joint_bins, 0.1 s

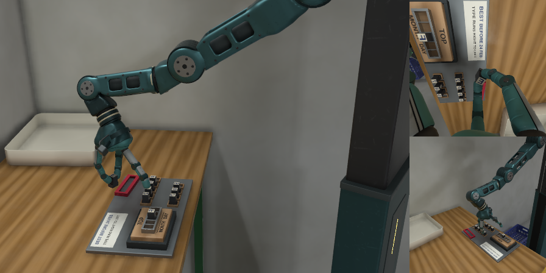R joints -24 50 30 19 -112 29, 508 230 131, 5 2 -100, 100 -6 5, 83, tips 0 -115 131, 15 8 156, -15 9 156. Torso joints 824. Base. Camera -364 1090 780, 51 -76 -41, -83 -56 -1

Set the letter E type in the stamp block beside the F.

124 113 156 147 128 170 117 128 128 128 128 128 128 128 128 128 128 128 128 128
